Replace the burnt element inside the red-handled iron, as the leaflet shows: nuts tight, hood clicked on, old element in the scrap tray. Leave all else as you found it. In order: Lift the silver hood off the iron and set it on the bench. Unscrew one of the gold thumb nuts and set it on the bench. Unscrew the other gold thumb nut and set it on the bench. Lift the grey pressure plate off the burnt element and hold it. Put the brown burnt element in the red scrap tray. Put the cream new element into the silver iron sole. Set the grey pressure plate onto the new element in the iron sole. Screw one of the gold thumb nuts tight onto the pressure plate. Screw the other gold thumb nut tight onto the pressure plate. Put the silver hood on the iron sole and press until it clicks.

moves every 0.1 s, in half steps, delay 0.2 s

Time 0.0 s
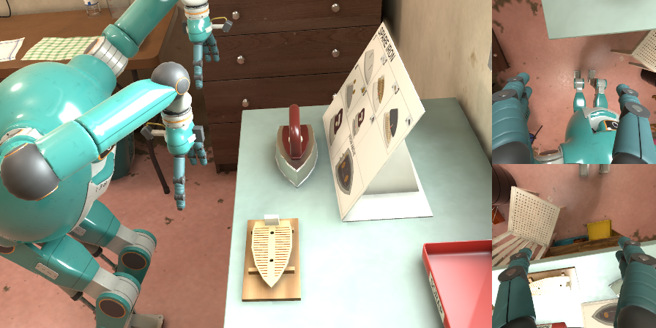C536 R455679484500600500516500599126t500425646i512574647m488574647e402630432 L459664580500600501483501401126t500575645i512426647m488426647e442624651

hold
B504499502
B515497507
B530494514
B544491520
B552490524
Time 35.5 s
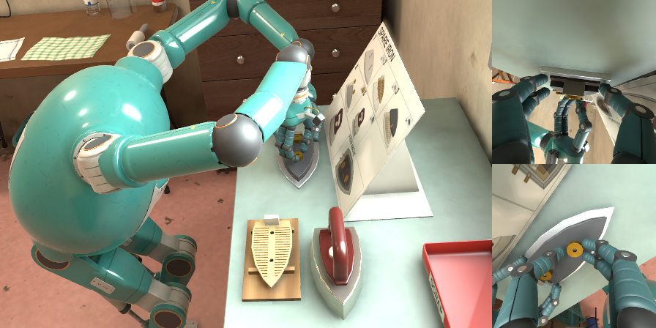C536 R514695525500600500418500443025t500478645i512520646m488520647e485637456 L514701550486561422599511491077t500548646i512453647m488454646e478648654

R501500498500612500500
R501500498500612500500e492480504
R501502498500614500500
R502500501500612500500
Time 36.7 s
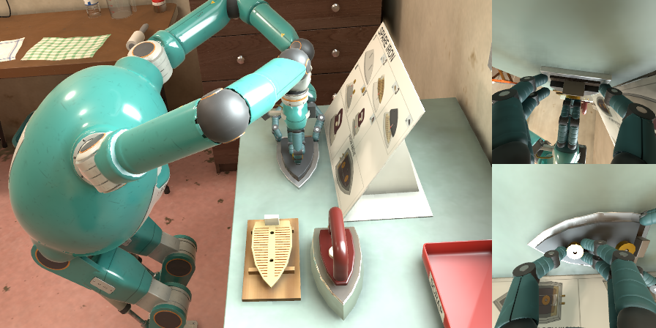C536 R514696525500600500501500600019t500481646i512518647m488517647e481627458 L514701550486561422599511491077t500548645i512453647m488454646e478648654

R503502499500448500500t500509497i500494498m500494498 Lt500478498i500535494
R503502499500408500500t500515494i500490496m500492496
R502502501500388500500t500510496i500493497m500494497e508518496
R502500501500384500500i500493498
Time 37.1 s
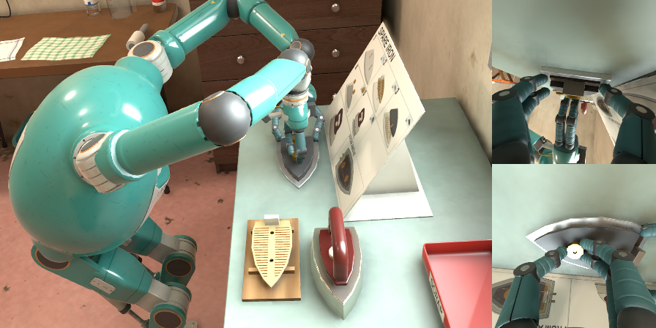C536 R514696525500600500464500593016t500483645i512516646m488515646e482629457 L514701550486561422599511491077t500548645i512453647m488454646e478648654

R502500501500384500500
R502500501500384500500m500493498
R502500501498384499500e507516498
R502500501498386499500t500510496i500492497
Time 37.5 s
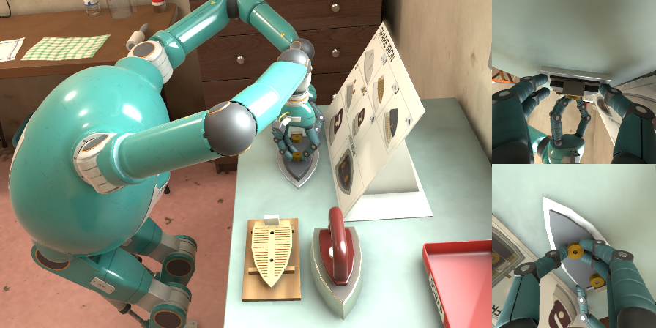C536 R514696525500600500409500542015t500483645i512516646m488515646e483632457 L514701550486561422599511491077t500547645i512453647m488454646e478648654

R502500501500386500500t500511496i500491497m500492497 Li500536494
R500500500499386502500m500491497
R500500500500386500500t500512496e505514498 Li500536493
R500500500500384500500t500512495i500491497
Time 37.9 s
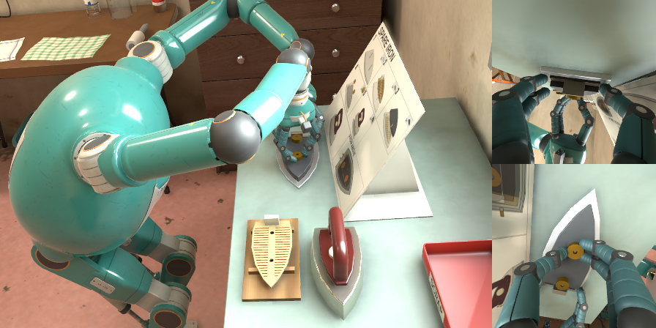C536 R514696525500600500414500449015t500483645i512516646m488515646e485638456 L514701550486561422599511491077t500548645i512453647m488454646e478648654

R500500500500384500500
R500500500500384500500e504514499
R500500500500384500500
R501500498500384500500 Lt500477498
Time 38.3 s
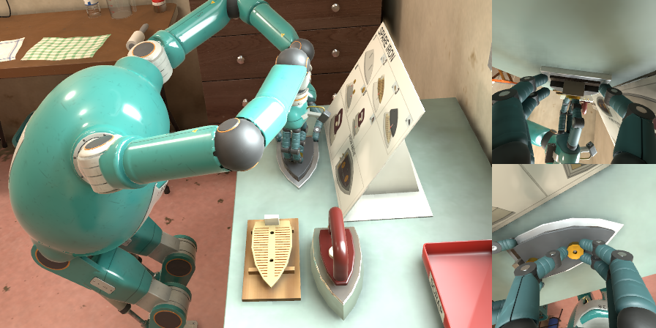C536 R514696525500600500483500401015t500483645i512516646m488515646e486641455 L514701550486561422599511491077t500548645i512453647m488454646e478648654

R501500498500384500500 Li500537493
R501500498500384500500e504514499
R501500498500384500500
R501500498500384500500
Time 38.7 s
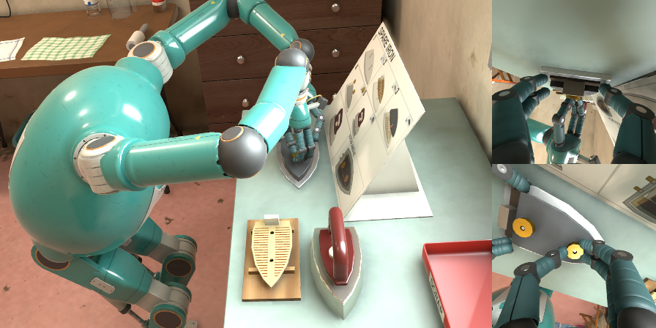C536 R513696525500600500564500423015t500483645i512516646m488515646e487645455 L514701550486561422599511491077t500548645i512453647m488454646e478648654

R501500498500384500500e501510496
R501500498498386499500
R503500499498384499500
R503502499499384502500
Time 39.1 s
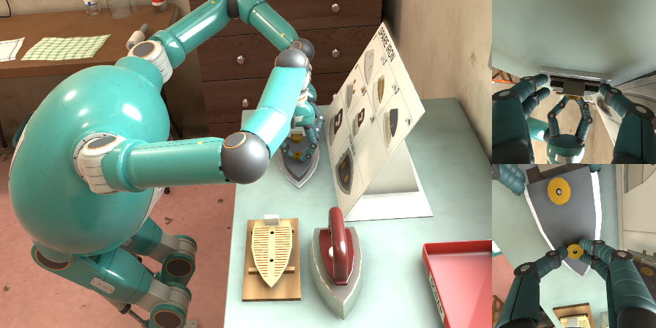C536 R513696525500600500600500499015t500483645i512516646m488515646e488648455 L514701550486561422599511491077t500548645i512453647m488454646e478648654

R503500499499384502500
R503500499500392500500t500509497i500493498m500493498e502508501 Li500538492
R503500499500430500500t500503499i500498499m500498499
R500500500500470500500t500499500i500501500m500501500
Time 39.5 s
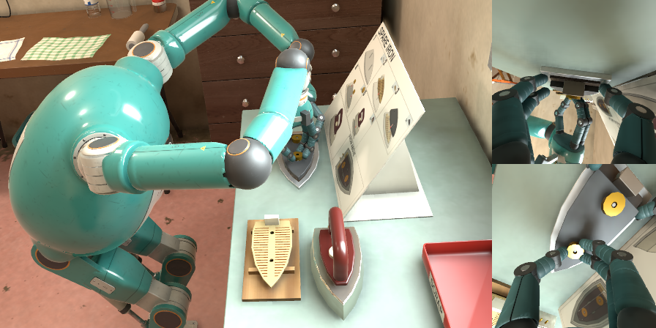C536 R514696525500600500567500574015t500483645i512516646m488515646e489651455 L514701550486561422599511491077t500548645i512453647m488454646e478648654

Rt500498500i500502500m500502500
Rt500497500i500502500m500503500
hold
Rt500499500i500501500
R502500501500504500500
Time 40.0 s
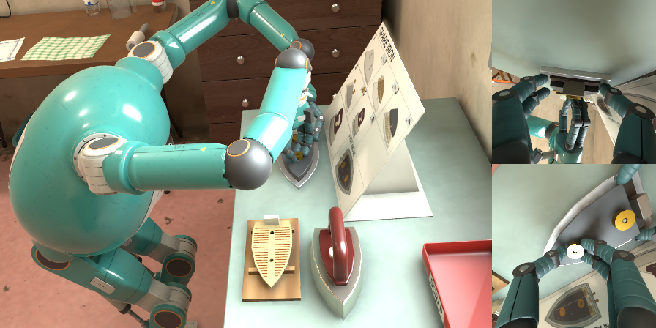C536 R513696525500600500556500583021t500480645i512519646m488518647e489651455 L514701550486561422599511491077t500548645i512453647m488454646e478648654

R502496501500522500500
R502490501500546500500 Li500539492
R502492501500574500500
R502498501500598500500e496486499 Lt500476498
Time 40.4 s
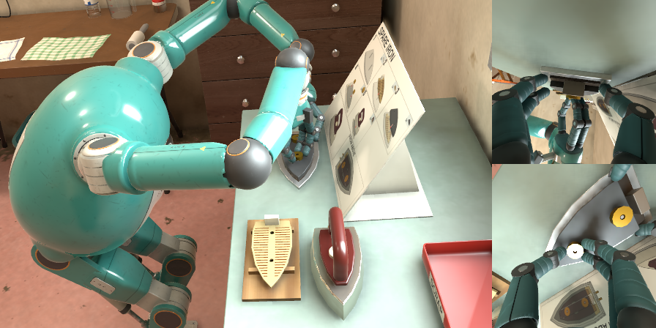C536 R513695525500600500565500576022t500480645i512519646m488519647e489651455 L514701550486561422599511491077t500548645i512453647m488454646e478648654

R502502501500608500500i500501500m500501500
R499500502500610500500t500499500
R499502502502608501500e494482498
R502500501502608501500m500501500
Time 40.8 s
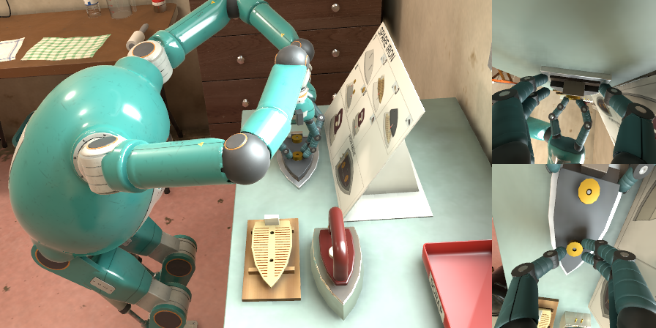C536 R514695525500600500599500513022t500480645i512519647m488519647e488648455 L514701550486561422599511491077t500548646i512453647m488454646e478648654

R504500501500608500500
R501502503500608500500
R501500503500610500500e495482502
R502500501500608500500
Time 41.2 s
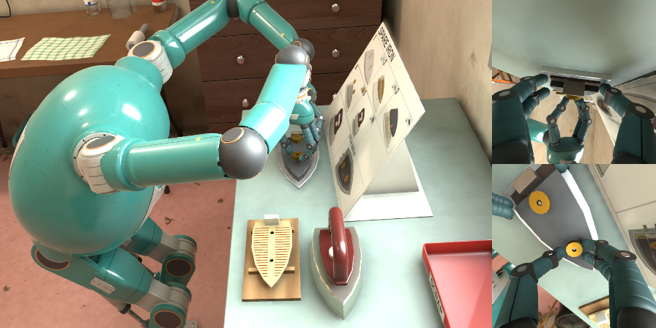C536 R514695525500600500570500429024t500479645i512520647m488520647e487644455 L514701550486561422599511491077t500548646i512453647m488454646e478648654

R504500501500608500500 Li500540491
R504502501500610500500 Lt500476497
R502502501500608500500e493478502
R503500499500610500500
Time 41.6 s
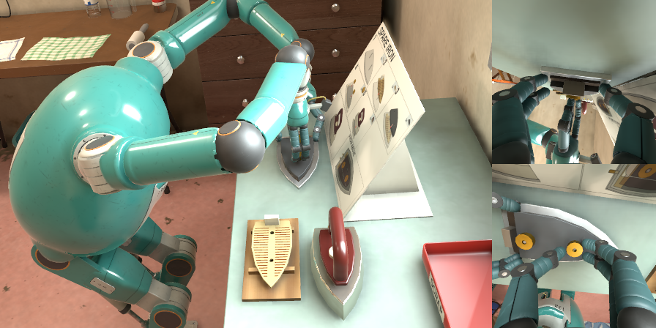C536 R514695525500600500497500400024t500479645i512520647m488520647e486641456 L514701550486561422599511491077t500548646i512453647m488454646e478648654

R503500499500608500500
R503502499500608500500
R503500499500610500500
R503500499500608500500e492476506
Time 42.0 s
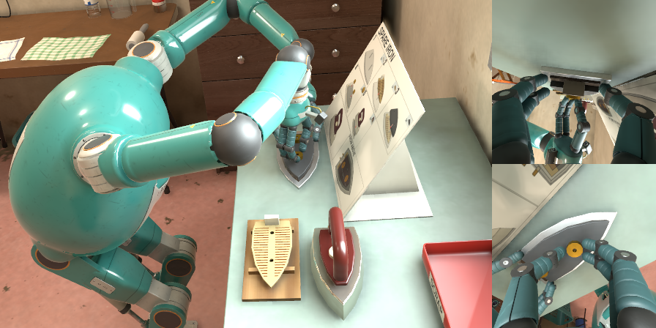C536 R514695525500600500432500427024t500479645i512520647m488520647e485638456 L514701550486561422599511491077t500548646i512453647m488454646e478648654

R503500499500608500500
R501500498500610500500
R501502498500610500500 Lt500475497
R500504500500608500500
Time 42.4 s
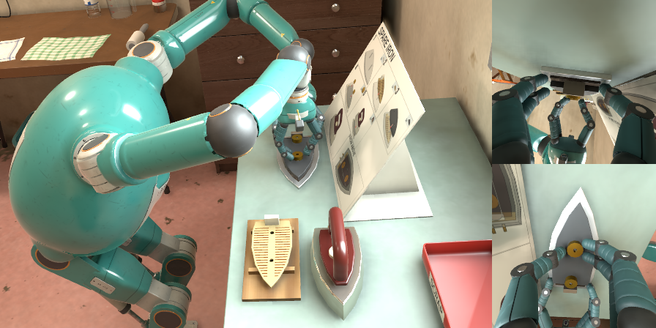C536 R514695525500600500401500511024t500479645i512520647m488520647e483633457 L514701550486561422599511491077t500548646i512453647m488454646e478648654

R500506500500608500500e492480506
R500508500500598500500t500503500i500496500m500496500
R502506501500558500500t500504500i500495500m500495500
R502504501t500504500i500495500m500495500
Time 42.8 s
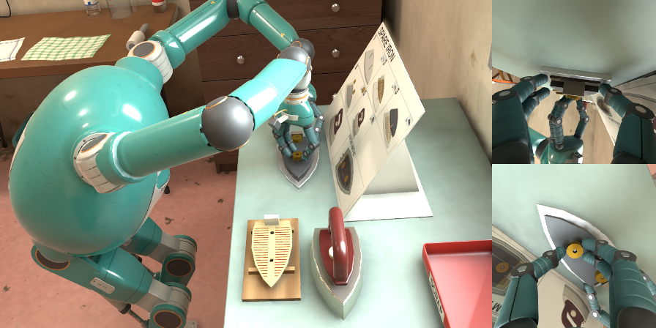C536 R514696525500600500438500578023t500479645i512519647m488520647e482629458 L514701550486561422599511491077t500548646i512453647m488454646e478648654

R502502501500498500500t500499500i500495500m500495500 Lt500475496i500541491
R503502499500486500500t500505499i500497499m500497499
R503502499500448500500t500510496i500493497m500493497
R503502499500410500500t500515494i500490496m500491496
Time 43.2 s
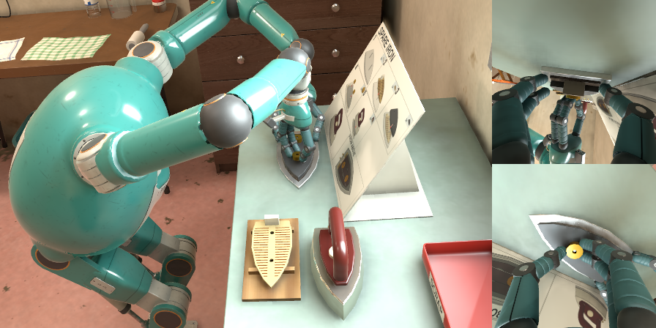C536 R514696525500600500441500580019t500480646i512516647m488516647e482629458 L514701550486561422599511491077t500548646i512453647m488454646e478648654

R502502501500392500500i500489496m500490496
R502502501500388500500t500514495i500488496m500490496e507516498
R502500501500388500500
R502500501498388499500t500513495
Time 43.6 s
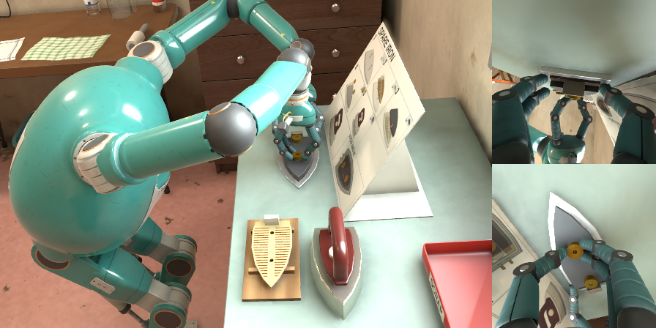C536 R514696525500600500404500529016t500482645i512516647m488515646e483633457 L514701550486561422599511491077t500548645i512453647m488454646e478648654

R502502501498388499500
R500502500500388500500
R500502500500388500500e505514498
R500500500500386500500
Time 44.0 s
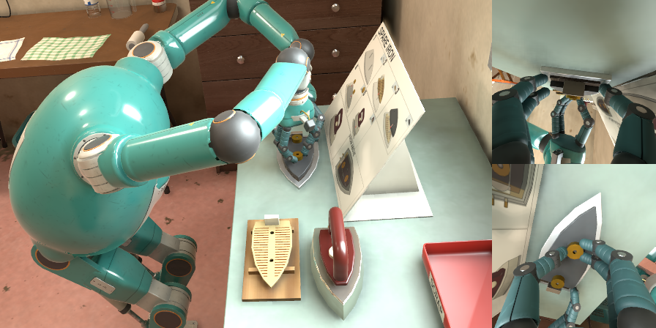C536 R514696525500600500414500448016t500482645i512516647m488515646e485637456 L514701550486561422599511491077t500548645i512453647m488454646e478648654

R500502500499388502500
R500502500500388500500
R500500500500388500500e504514499
R500500500500388500500 Lt500474497
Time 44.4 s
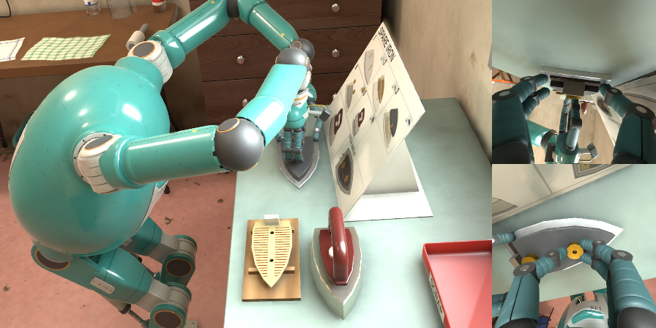C536 R514696525500600500492500400016t500482645i512516647m488515646e486642455 L514701550486561422599511491077t500548645i512453647m488454646e478648654

R500502500500388500500
R501502498500388500500e504510501
R501502498498388499500
R501502498500388500500
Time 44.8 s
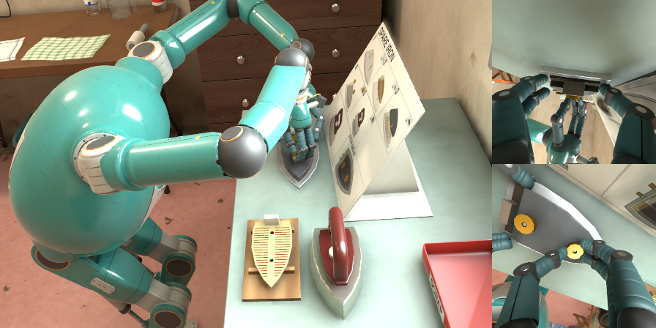C536 R514696525501600501561500421016t500482645i512516647m488515646e487644455 L514701550486561422599511491077t500548645i512453647m488454646e478648654

R501502498499388502500
R501502498499388502500
R501500498500388500500e504512501
R503502499500388500500
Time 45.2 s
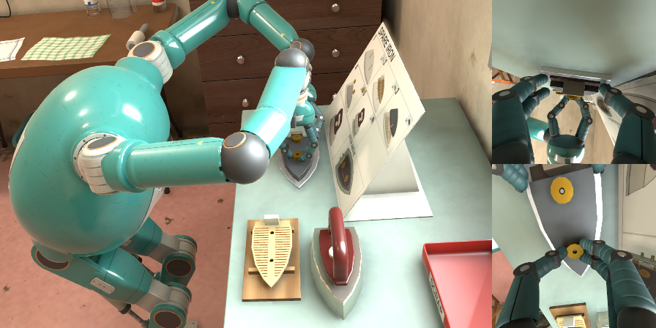C536 R513696525500600501600500503016t500482645i512516647m488515646e488648455 L514701550486561422599511491077t500548645i512453647m488454646e478648654

R503502499498388499500
R503500499498396499500t500510496i500491496m500494498e503508503
R501502498500432500500t500503499i500497499m500498499
R501500498499472502500t500499500i500501500m500501500
